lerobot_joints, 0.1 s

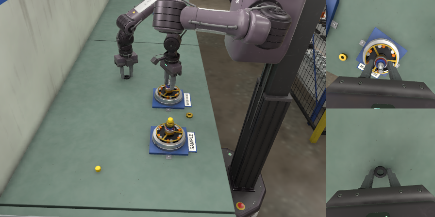R joints 86 21 -121 61 -59 12 12, 580 -194 14, 0 0 -100, -85 -53 0, 37. L joints 96 5 -115 105 -65 -1 40, 356 -24 86, 0 1 -100, 52 -85 -1, 40. Torso joints 770. Base. Camera 377 1003 762, 0 -78 -62, -100 -4 5
{"right_j1.pos": 85.6, "right_j2.pos": 21.1, "right_j3.pos": -121.0, "right_j4.pos": 60.6, "right_j5.pos": -58.9, "right_j6.pos": 11.5, "right_j7.pos": 12.0, "right_grip.pos": 34, "left_j1.pos": 95.9, "left_j2.pos": 4.7, "left_j3.pos": -115.0, "left_j4.pos": 104.6, "left_j5.pos": -65.4, "left_j6.pos": -0.5, "left_j7.pos": 39.8, "left_grip.pos": 36, "t1.pos": 769.6, "forward.pos": 0.0, "left.pos": 0.0, "turn_left.pos": 0.0}

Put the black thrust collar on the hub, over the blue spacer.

{"right_j1.pos": 85.6, "right_j2.pos": 21.0, "right_j3.pos": -121.0, "right_j4.pos": 60.4, "right_j5.pos": -58.9, "right_j6.pos": 11.7, "right_j7.pos": 11.9, "right_grip.pos": 0, "left_j1.pos": 95.9, "left_j2.pos": 4.7, "left_j3.pos": -114.9, "left_j4.pos": 104.6, "left_j5.pos": -65.5, "left_j6.pos": -0.5, "left_j7.pos": 39.8, "left_grip.pos": 36, "t1.pos": 769.6, "forward.pos": 0.1, "left.pos": 0.0, "turn_left.pos": 0.0}
